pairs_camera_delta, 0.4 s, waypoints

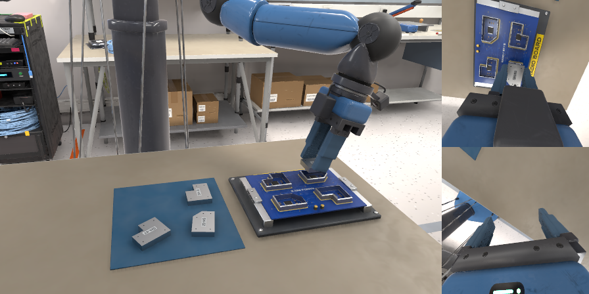R -384 -119 485, -1 92 39, -42 35 -84, 94. L 172 21 616, -33 88 35, -24 -43 87, 34. Base. Camera 1203, 3 -90 -44

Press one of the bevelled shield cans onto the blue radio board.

R: position x=+0 y=+0 z=+0 | L: position x=-1 y=+11 z=+5 rotation rx=+0.5 ry=-0.6 rz=+0.0 grip=-13 | base forward=+0 left=+0 turn_left=+0.0
